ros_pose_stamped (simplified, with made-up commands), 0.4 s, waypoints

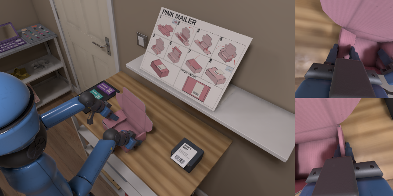R 505 -112 874, 64 -7 -77, -9 -100 1, 13. L 507 85 919, 50 -13 -86, -8 -99 11, 40. Base. Camera 86 -591 1808, 52 50 -70, 69 -72 0
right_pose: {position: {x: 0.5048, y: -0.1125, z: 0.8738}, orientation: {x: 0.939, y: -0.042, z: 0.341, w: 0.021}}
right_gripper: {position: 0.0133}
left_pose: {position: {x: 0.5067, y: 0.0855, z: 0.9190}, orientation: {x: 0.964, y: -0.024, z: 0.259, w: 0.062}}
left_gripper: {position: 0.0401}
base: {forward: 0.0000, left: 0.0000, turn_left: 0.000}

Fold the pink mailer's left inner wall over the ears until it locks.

right_pose: {position: {x: 0.5072, y: -0.1135, z: 0.8653}, orientation: {x: 0.934, y: -0.044, z: 0.354, w: 0.025}}
right_gripper: {position: 0.0000}
left_pose: {position: {x: 0.5190, y: 0.0872, z: 0.8956}, orientation: {x: 0.942, y: -0.040, z: 0.333, w: 0.014}}
left_gripper: {position: 0.0371}
base: {forward: 0.0000, left: 0.0001, turn_left: 0.000}
